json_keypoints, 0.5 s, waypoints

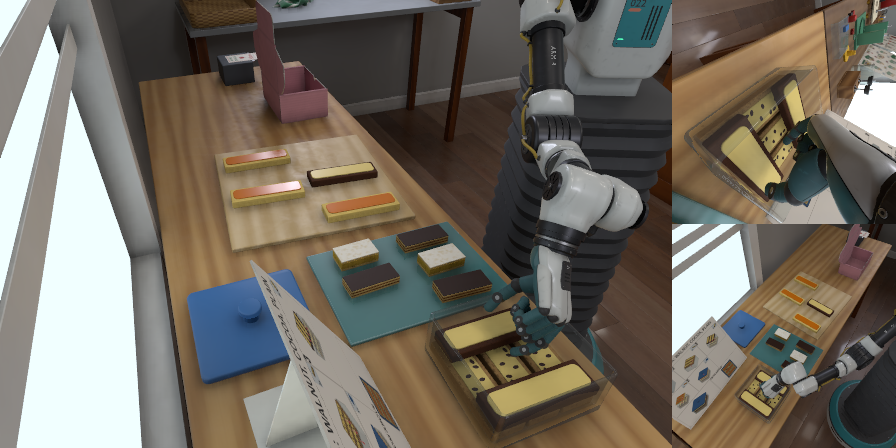R 640 -318 78, 3 -65 -76, 86 41 -31, 40, tips 15 9 125, 15 85 125, 6 44 74, -10 40 66, -22 40 59. Base. Camera 1152 -527 647, -79 -8 -60, -9 100 -1
{"arm": {"points": [636.1, -240.2, 168.6, 614.2, -330.6, 87.1, 666.0, -305.9, 68.1], "thumb": [14.8, 9.0, 124.8], "index": [15.2, 85.0, 125.2], "middle": [6.2, 43.8, 73.9], "ring": [-9.7, 40.4, 66.0], "little": [-21.7, 39.6, 59.4]}, "base": [0.0, 0.0, 0.000]}

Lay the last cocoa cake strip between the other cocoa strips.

{"arm": {"points": [572.4, -251.1, 227.4, 579.8, -332.2, 133.6, 632.9, -296.6, 128.9], "thumb": [14.9, 6.1, 124.6], "index": [15.3, 87.0, 125.1], "middle": [6.1, 43.0, 73.5], "ring": [-9.7, 40.3, 66.0], "little": [-21.5, 39.6, 59.5]}}
